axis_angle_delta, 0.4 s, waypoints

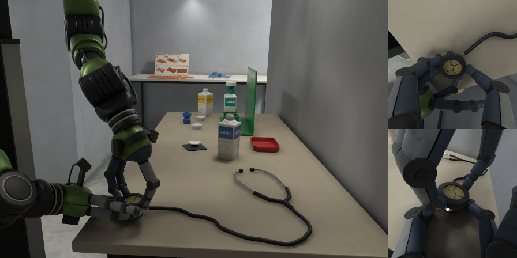R 418 -43 19, 77 59 -25, 64 -71 29, 60, tips 0 -19 146, 12 103 128, -12 12 143. L 417 -41 42, -1 0 -100, 98 -18 -1, 46, tips 0 33 145, 12 -30 147, -12 -31 146. Base. Camera 764 -541 344, -38 89 -25, 92 39 1

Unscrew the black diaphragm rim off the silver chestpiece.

right position: 0.1 0.0 0.0; rotation: 0.22 -0.14 -0.97 0.1; gripper: 4.5; thumb: 0.0 1.8 -0.7; index: 0.0 0.0 0.0; middle: 0.0 -2.1 -1.0
left position: 0.2 -0.3 0.0; rotation: 0.00 0.00 1.00 59.2; gripper: 3.1; thumb: 0.0 -1.3 -0.3; index: 0.0 0.9 -0.2; middle: 0.0 0.9 -0.2
base: 0.0 0.0 0.0
